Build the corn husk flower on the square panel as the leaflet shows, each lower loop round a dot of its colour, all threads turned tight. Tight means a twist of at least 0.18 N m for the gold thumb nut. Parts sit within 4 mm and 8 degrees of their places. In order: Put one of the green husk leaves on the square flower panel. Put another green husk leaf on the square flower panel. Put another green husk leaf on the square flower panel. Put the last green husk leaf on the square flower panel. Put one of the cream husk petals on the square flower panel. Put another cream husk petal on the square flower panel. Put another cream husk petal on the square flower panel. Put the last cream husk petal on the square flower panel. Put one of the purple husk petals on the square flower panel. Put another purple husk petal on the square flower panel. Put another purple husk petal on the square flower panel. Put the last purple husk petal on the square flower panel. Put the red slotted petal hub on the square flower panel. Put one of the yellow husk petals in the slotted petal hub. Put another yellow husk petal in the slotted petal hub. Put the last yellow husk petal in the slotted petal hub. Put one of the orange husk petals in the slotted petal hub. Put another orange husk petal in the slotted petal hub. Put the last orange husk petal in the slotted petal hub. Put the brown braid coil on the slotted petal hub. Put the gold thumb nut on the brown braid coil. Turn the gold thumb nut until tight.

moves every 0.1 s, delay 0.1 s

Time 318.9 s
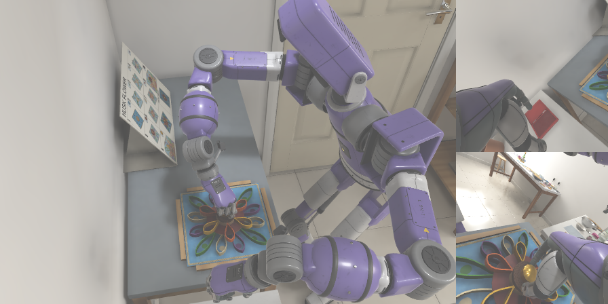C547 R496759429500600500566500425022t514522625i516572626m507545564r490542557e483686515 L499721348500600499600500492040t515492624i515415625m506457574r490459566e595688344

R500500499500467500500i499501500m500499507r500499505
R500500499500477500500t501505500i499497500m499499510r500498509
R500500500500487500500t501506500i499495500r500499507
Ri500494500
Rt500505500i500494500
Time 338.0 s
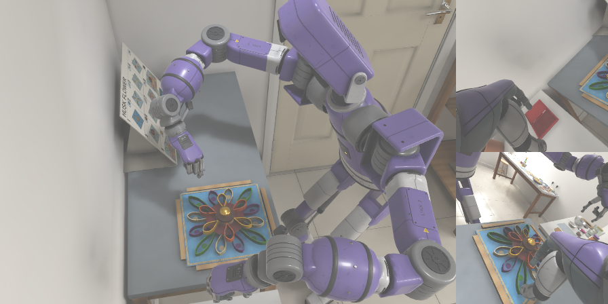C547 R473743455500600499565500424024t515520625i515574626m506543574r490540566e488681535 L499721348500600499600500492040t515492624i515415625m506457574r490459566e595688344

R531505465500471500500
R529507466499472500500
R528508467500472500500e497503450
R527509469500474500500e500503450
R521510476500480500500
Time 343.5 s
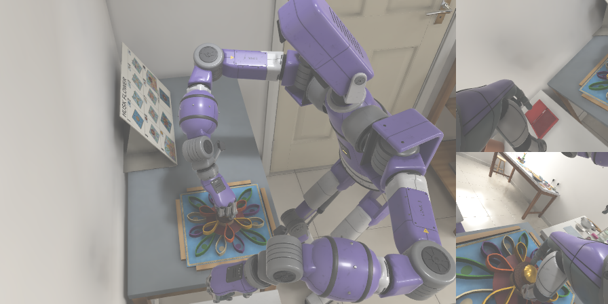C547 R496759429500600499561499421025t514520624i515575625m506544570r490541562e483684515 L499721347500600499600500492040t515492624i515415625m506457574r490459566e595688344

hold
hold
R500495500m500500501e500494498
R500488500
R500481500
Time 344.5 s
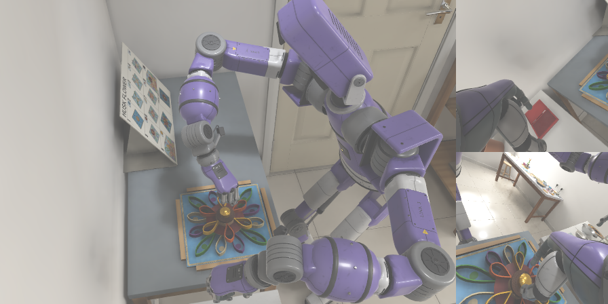C547 R497747433500600500565500424024t515520624i515574625m506543574r490540566e484677519 L499721347500600500600500492040t515492624i515415625m506457574r490459566e595689344

R518484554500472500500
R519487555501472499500
R515491543501477499500
R510495529501484499500
R505498515501492499500
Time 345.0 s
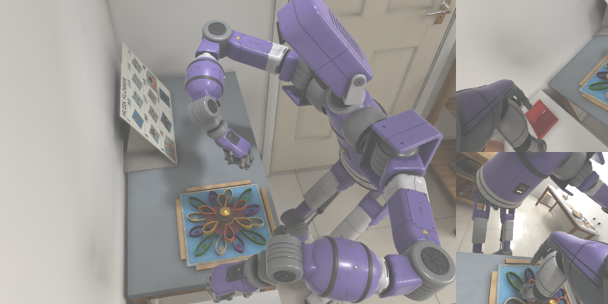C547 R506738460500600499593500464024t515520624i515574625m506543574r490540566e489677536 L499721348500600500600500492040t515492624i515415625m506457574r490459566e595689344

R502500506501497500500
hold
hold
hold
hold
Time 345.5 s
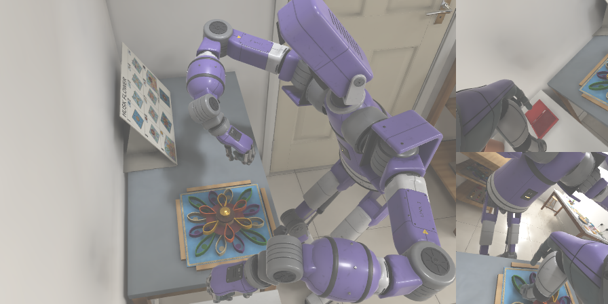C547 R507738463500600500595500469024t515520624i515574625m506543574r490540566e489677538 L499721347500600499600500492040t515492624i515415625m506457574r490459566e595689344

hold
hold
hold
hold
hold
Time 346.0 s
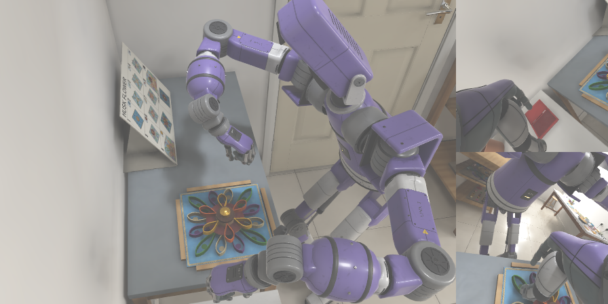C547 R507738463500600500595500468024t515520624i515574625m506543574r490540566e489677538 L499721347500600499600500492040t515492624i515415625m506457574r490459566e595689344

done
